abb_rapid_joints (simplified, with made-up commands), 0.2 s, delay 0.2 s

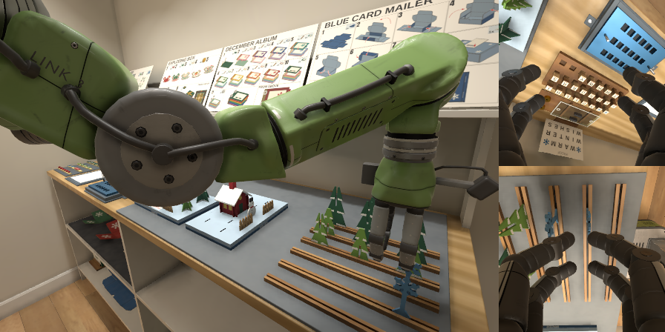R joints 35 -15 54 68 129 136 -86, 403 -422 115, 0 0 -100, -100 0 0, 12, tips 19 -14 146, 18 14 147, -18 14 147, -18 -14 146. L joints 39 -11 54 85 68 -157 -29, 412 465 235, 16 13 -98, -53 85 2, 85, tips 18 50 147, 18 -51 146, -18 -51 146, -18 51 146. Torso joints 798. Base. Camera 36 -446 348, 75 61 -27, 62 -78 -5
T_ROB_R: MoveAbsJ [35.0,-15.2,54.1,67.9,129.0,136.0,-85.9], v10, fine, tool0;
T_ROB_R: g_MoveTo 12.4;
T_ROB_R: Set_thumb [18.7,-14.4,146.3];
T_ROB_R: Set_index [18.4,14.0,146.6];
T_ROB_R: Set_middle [-18.4,14.4,146.7];
T_ROB_R: Set_ring [-18.4,-14.3,146.4];
T_ROB_L: MoveAbsJ [39.1,-10.7,53.8,85.2,68.2,-157.1,-29.2], v10, fine, tool0;
T_ROB_L: g_MoveTo 85.0;
T_ROB_L: Set_thumb [18.2,50.3,146.8];
T_ROB_L: Set_index [18.4,-50.8,146.4];
T_ROB_L: Set_middle [-18.4,-50.8,146.4];
T_ROB_L: Set_ring [-18.4,50.7,146.4];
Set_torso [797.7];
Set_base [0.0,0.0,0.0];

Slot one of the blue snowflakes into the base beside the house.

T_ROB_R: MoveAbsJ [36.3,-15.4,50.7,66.8,134.5,127.7,-81.6], v100, fine, tool0;
T_ROB_R: g_MoveTo 12.7;
T_ROB_R: Set_thumb [18.7,-14.5,146.3];
T_ROB_R: Set_index [18.4,14.0,146.1];
T_ROB_R: Set_middle [-18.4,14.1,146.9];
T_ROB_R: Set_ring [-18.4,-14.0,146.2];
T_ROB_L: MoveAbsJ [39.0,-10.1,52.5,86.0,68.4,-157.4,-28.9], v30, fine, tool0;
T_ROB_L: g_MoveTo 84.5;
T_ROB_L: Set_thumb [18.0,49.5,146.5];
T_ROB_L: Set_index [18.4,-50.7,146.1];
T_ROB_L: Set_middle [-18.4,-50.7,146.1];
T_ROB_L: Set_ring [-18.4,50.7,146.1];
Set_torso [799.3];
